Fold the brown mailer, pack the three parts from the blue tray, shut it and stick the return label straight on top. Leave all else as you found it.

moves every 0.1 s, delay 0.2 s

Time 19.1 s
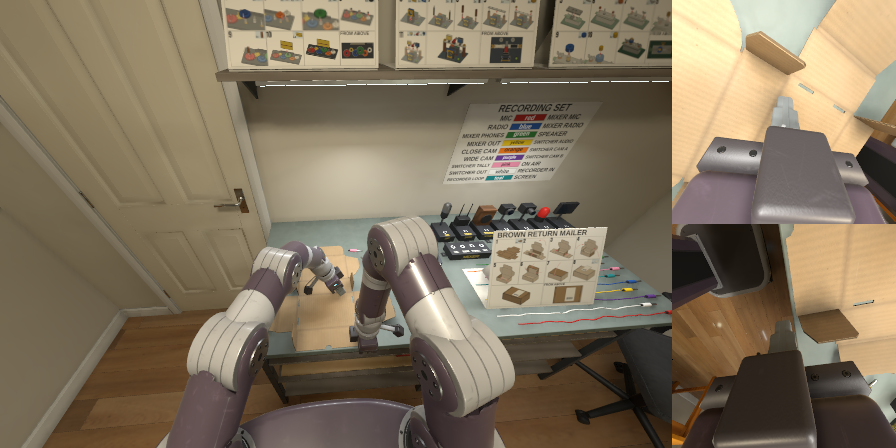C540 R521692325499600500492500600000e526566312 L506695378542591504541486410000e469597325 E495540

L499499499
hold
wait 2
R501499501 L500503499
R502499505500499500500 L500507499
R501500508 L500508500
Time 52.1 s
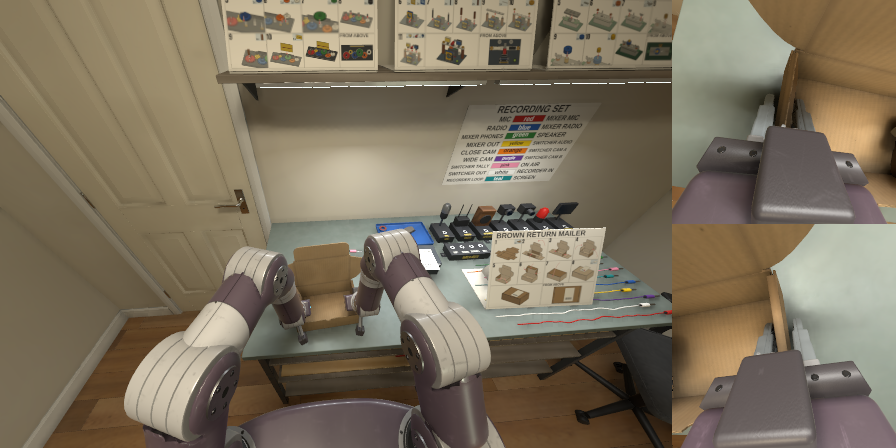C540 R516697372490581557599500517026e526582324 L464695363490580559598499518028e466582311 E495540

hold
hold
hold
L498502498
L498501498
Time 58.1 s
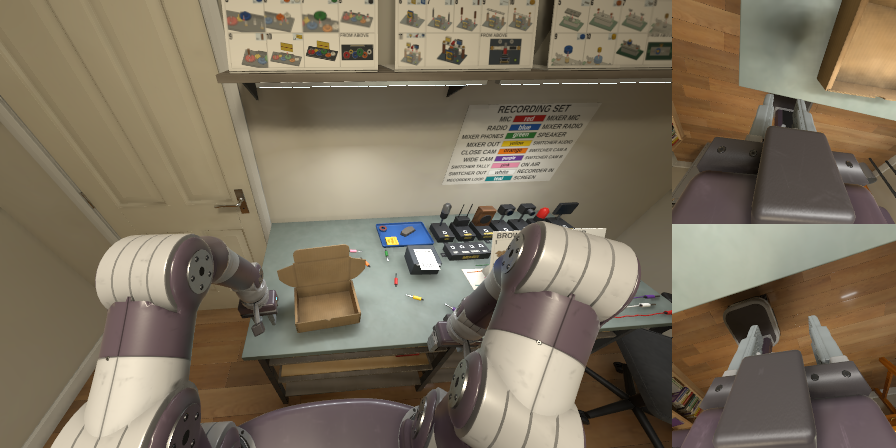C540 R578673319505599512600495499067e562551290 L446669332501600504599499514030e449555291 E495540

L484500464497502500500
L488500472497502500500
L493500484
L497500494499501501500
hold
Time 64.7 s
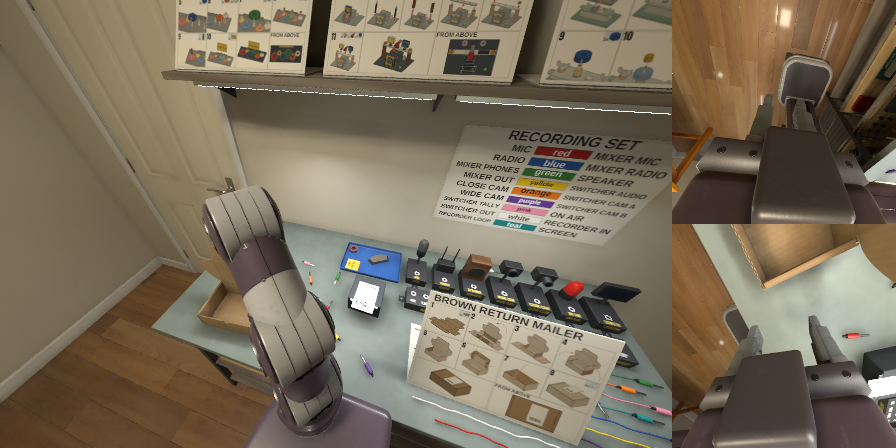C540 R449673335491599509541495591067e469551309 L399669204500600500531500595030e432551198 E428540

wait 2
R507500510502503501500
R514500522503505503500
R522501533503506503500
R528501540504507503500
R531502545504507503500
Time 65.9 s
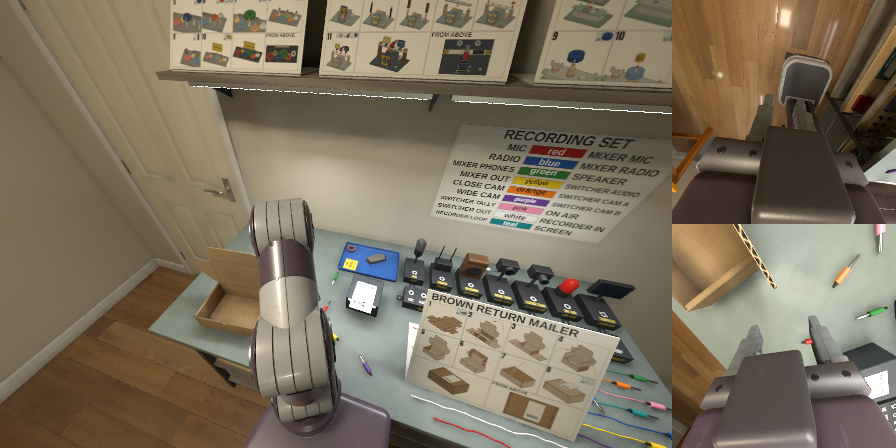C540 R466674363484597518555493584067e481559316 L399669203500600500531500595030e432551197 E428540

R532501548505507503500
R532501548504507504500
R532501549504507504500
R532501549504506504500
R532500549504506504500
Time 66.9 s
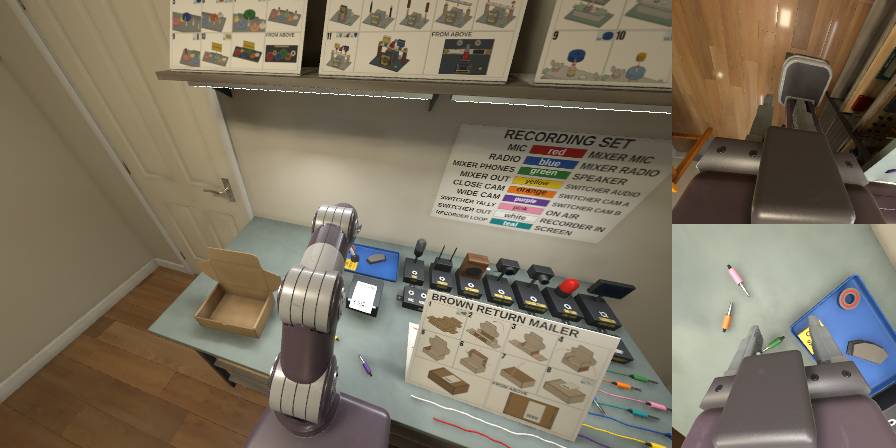C540 R500676414476591533573495568067e501581342 L399669203500600500531500595030e432551197 E428540

R528503544505507505500
R524505537504507505500
R517509526504506505500
R510512515504506504500
R504508507503504503500
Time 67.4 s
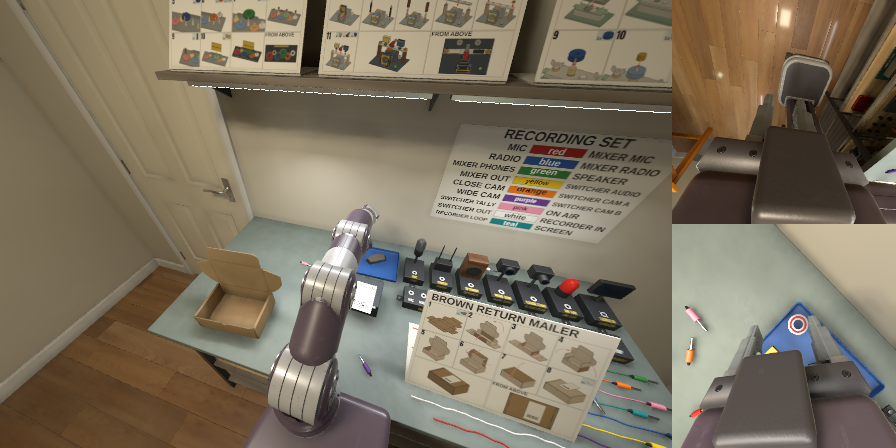C540 R515678437472587540580499560067e510602353 L399669203500600500531500595030e432551197 E428540

R501502502
hold
hold
hold
hold
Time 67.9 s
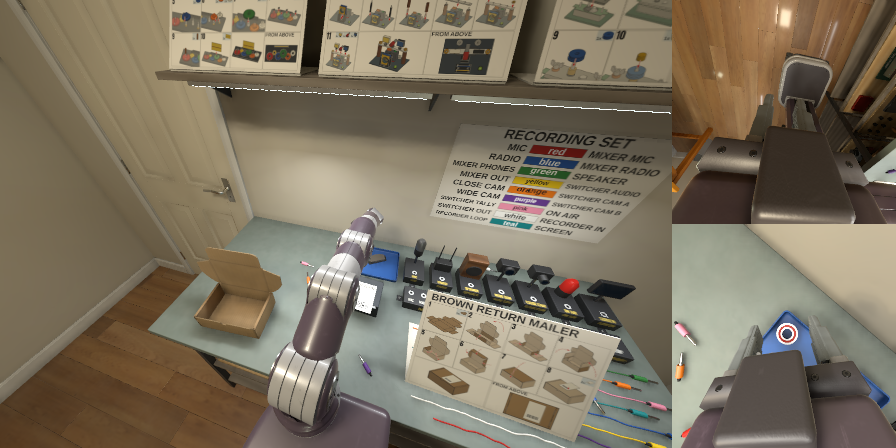C540 R517682442470585544583500555067e513610355 L399669203500600500531500595030e432551197 E428540

R499499499
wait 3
R500505498502500501477
R500512497504500502500
R501517495505500503500
R502517496506500504500
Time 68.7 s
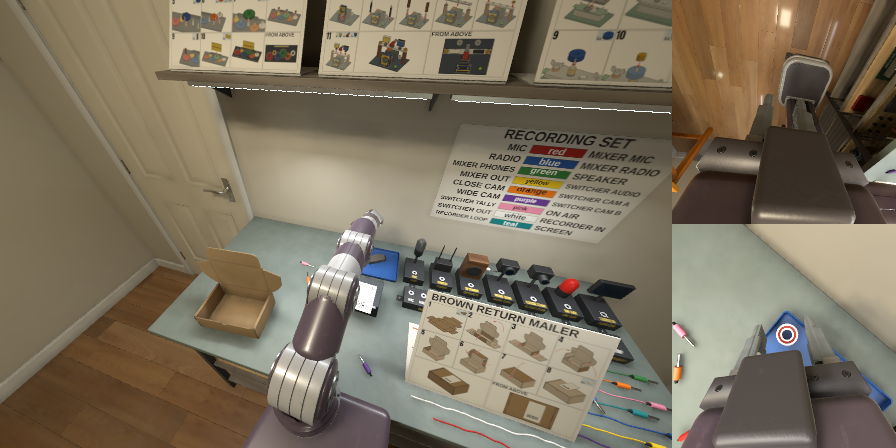C540 R517684442469584546583500555044e513610354 L399669203500600500531500595030e432551197 E428540

R501514497506501504500
R500511497505501503500
R500510498503500502500
R500510499
R500511499
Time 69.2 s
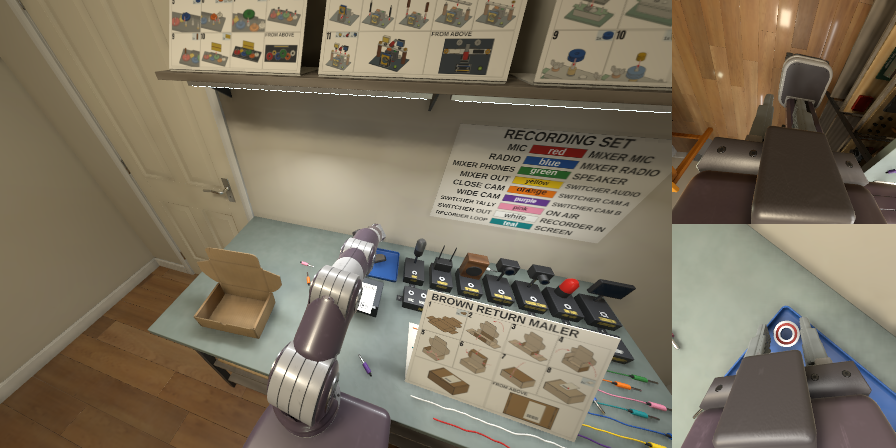C540 R517692440465577553583500555044e515616352 L399669203500600500531500595030e432551197 E428540

R500510499
R500507499
hold
hold
R500499499500500500460
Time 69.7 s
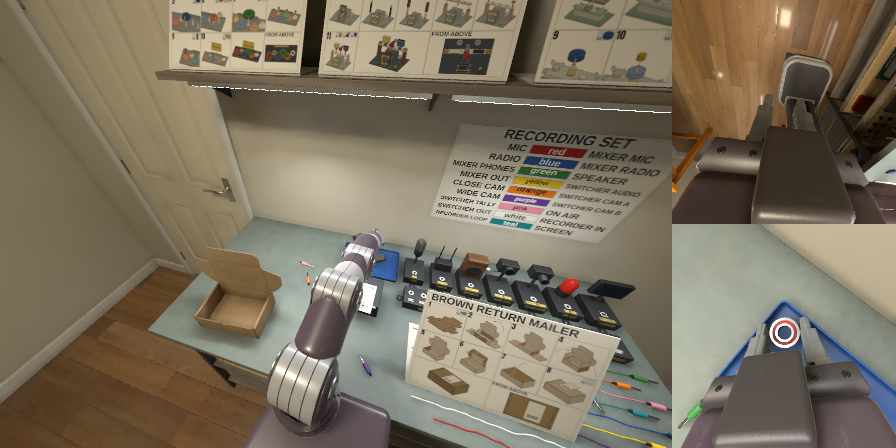C540 R518697440464577553583501555044e515621352 L399669203500600500531500595030e432551197 E428540

R500499499500500500460
R499499499500500500490
R499499499501500500490
R499499499500500500490
hold
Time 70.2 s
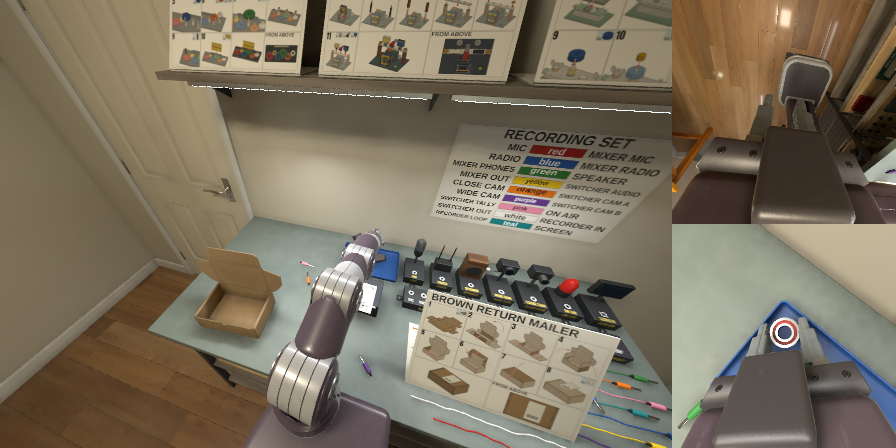C540 R518697441464577553583500555041e515621352 L399669203500600500531500595030e432551197 E428540

hold
hold
hold
R500487499500500500505
R500473498
R498459496
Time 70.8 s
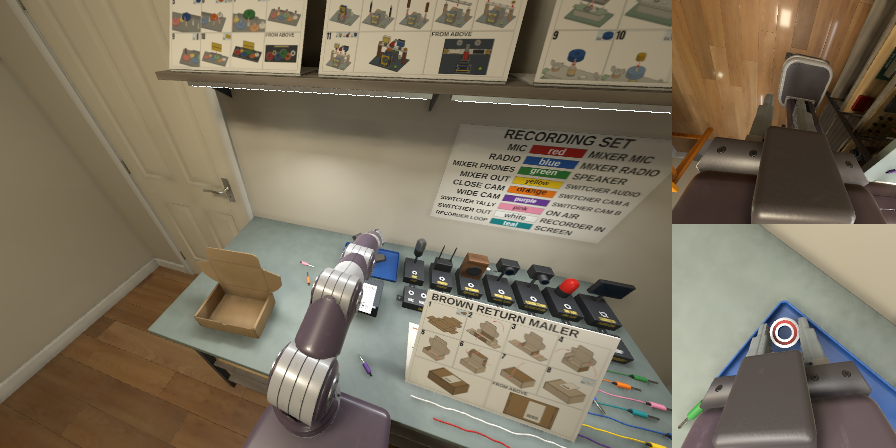C540 R517697440464577553583501555041e515621352 L399669203500600500531500595030e432551197 E428540

R495453491
R487459477497503500500
R478471462493506500500e484441481 Le501500500
R472484453491507500500
R471492450491507500500
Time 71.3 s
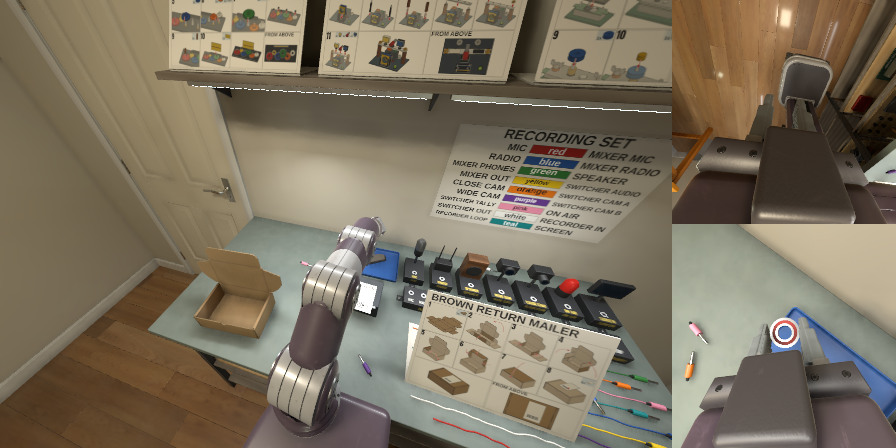C541 R514678434466578553585501552041e513601348 L399669203500600500530500595030e431551197 E428540

R471497449491508500500
R471497448491508499500
R470497448492508499500
R470497448492508499500
R471498448492509499500
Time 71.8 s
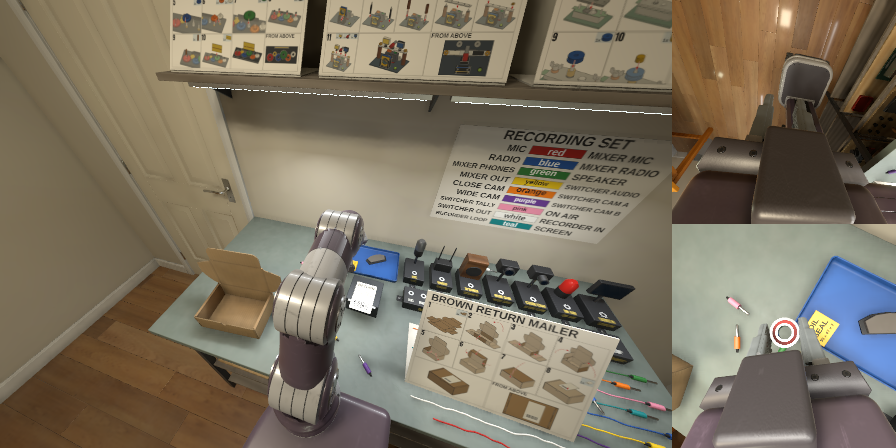C540 R500675409475585546592507538041e502579335 L399670203500600500530500595030e432552197 E428540

R471498449492509499500
R471497449492509499500
R471497448492509499500
R471497448493509499500
R471497449493509499500
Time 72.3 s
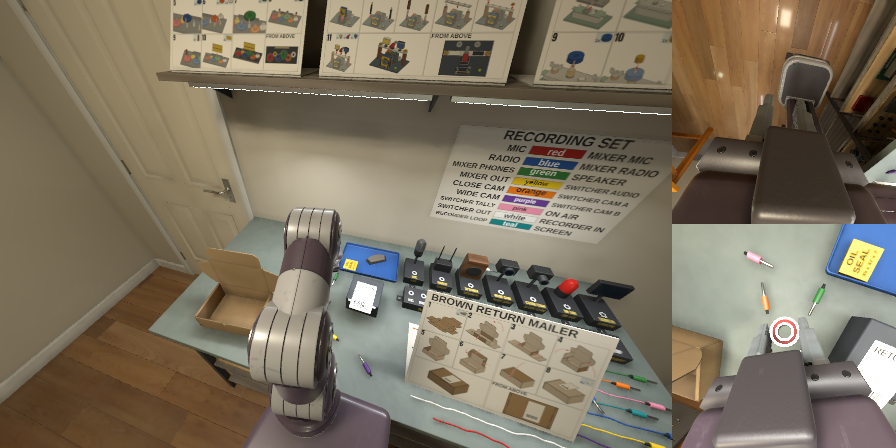C540 R484673382484591539598508521040e491566320 L399670203500600500530500595030e432552197 E428540

R468497452493509499500
R464498457494509498500
R457499468494509498500
R452499480494509498500
R452500490494509498500
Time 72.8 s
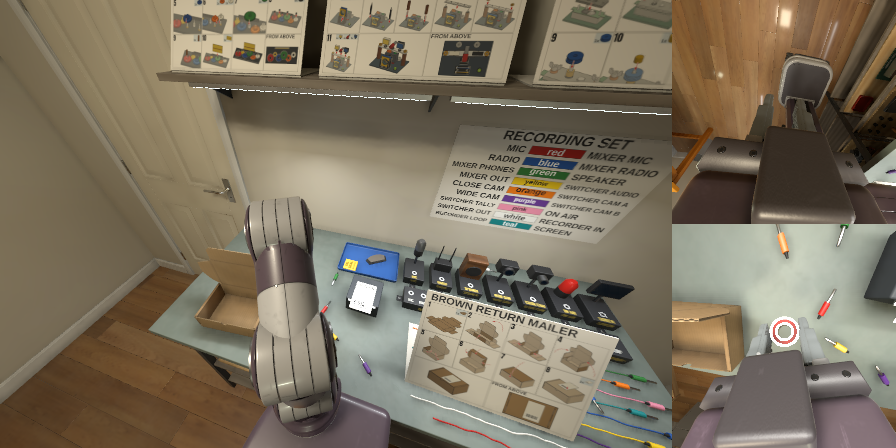C540 R467672358493595531600506503040e480555311 L399670203500600500531500595030e432552197 E428540

R456500496496508498500e463498512
R457500497497507498500
R454499496496508499500
R450500495496508499500
R446500495497504500500
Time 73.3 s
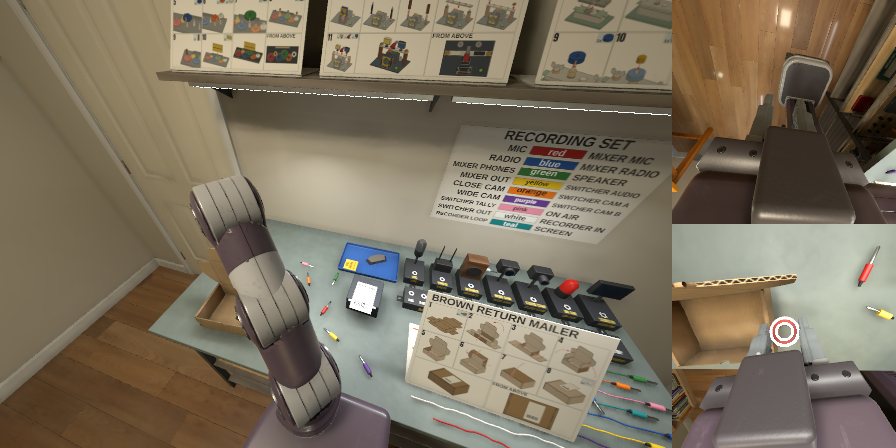C540 R440672354503597523599501484040e457553318 L399670203500600500531500595030e432552197 E428540

R445502496
R447511497
R455523498500500501500
R473536499
R489543500
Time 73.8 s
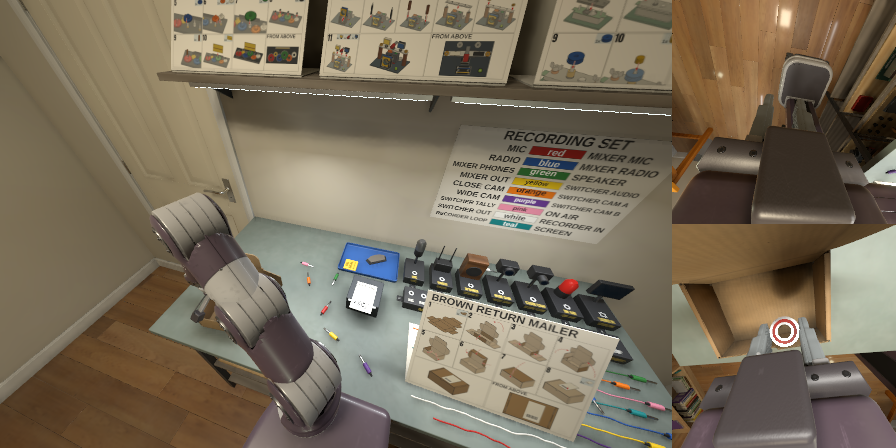C540 R415676352505598520598499481040e444559317 L399670203500600500531500595030e432552197 E428540

R498541499
R500533499
R500523499
R501515499
R501507499
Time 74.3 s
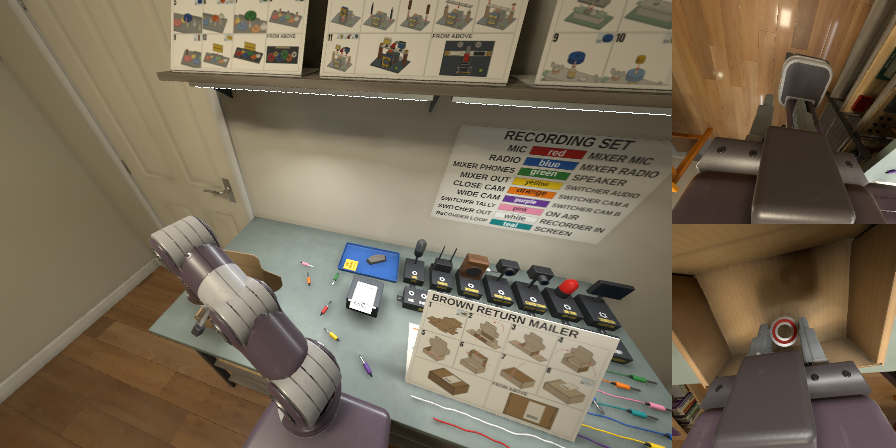C540 R410696352504598520598500481040e432575322 L399670203500600500531500595030e433552197 E428540

hold
hold
R501500500500500499510
R501500500500500499509
R501500500500500500500
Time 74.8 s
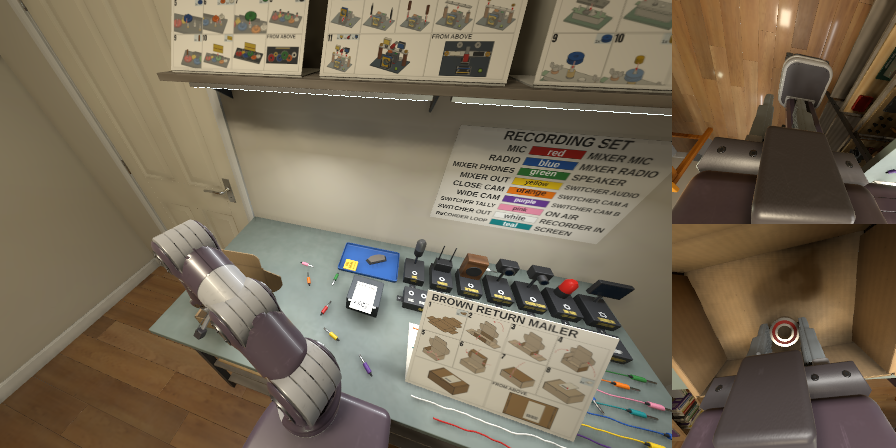C540 R410698352504598520598500481042e431578323 L399670203500600500531500595030e432552197 E428540

R501492500
R501480499
R501467499
R501456499
R509453499
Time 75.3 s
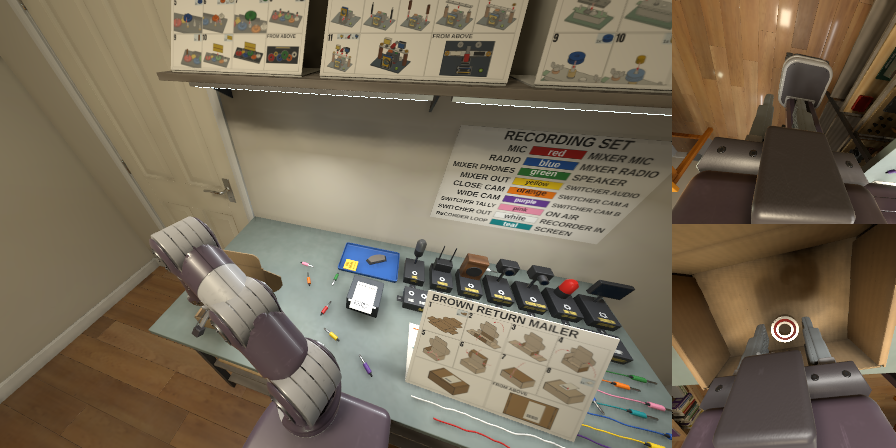C540 R410693352504598520598500481049e432576322 L399670203500600500531500595030e433552197 E428540

R521455499
R536467500
R548483501
R554495502
R556499502
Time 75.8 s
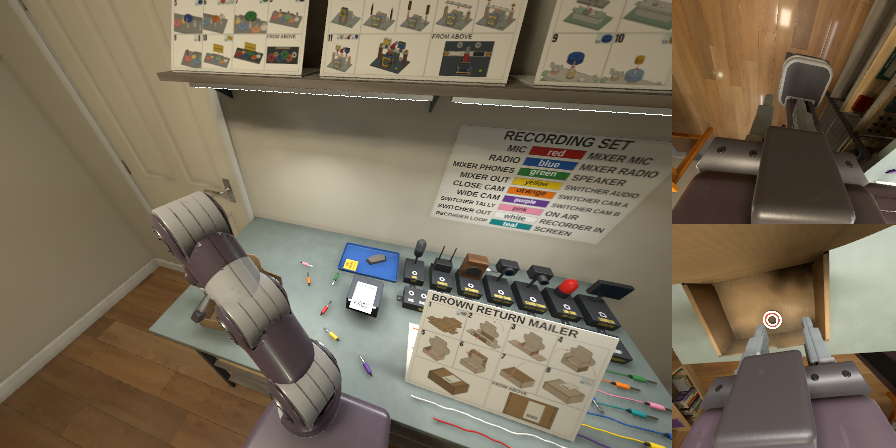C540 R420673353503598521598501481049e445558317 L399670203500600500531500595030e432552197 E428540

R557499501500501499500
R557499500500502500500e531493504
R557499500e532495503
R557500500500501499540e519497502 Le499499500
R556499500
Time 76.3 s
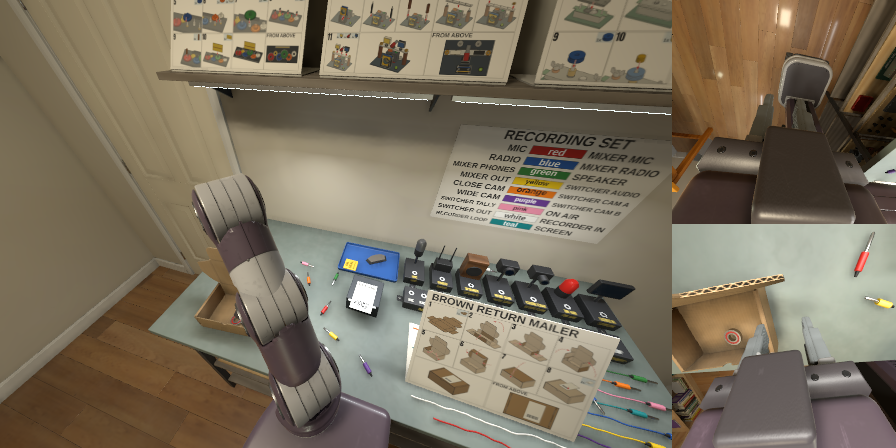C540 R449672354503598520598501480049e461551319 L399669203500600500531500595030e433551197 E428540

R556499501500501499500
R556500500500502499500
R556500500
R556499500e535501496
R555499501500501499500e534500499
